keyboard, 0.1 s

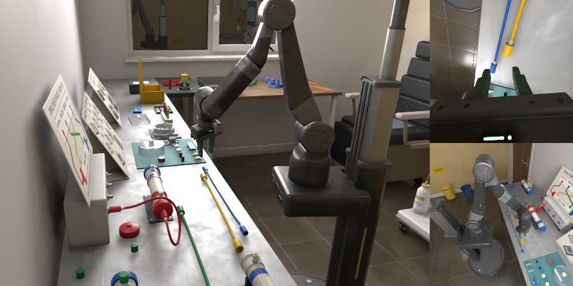R -21 541 1326, -1 98 22, -81 12 -58, 38. Base. Camera 663, 1 36 93, 100 -3 0

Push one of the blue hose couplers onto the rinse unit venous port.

> d2 f2 w14 k1 e5 j2
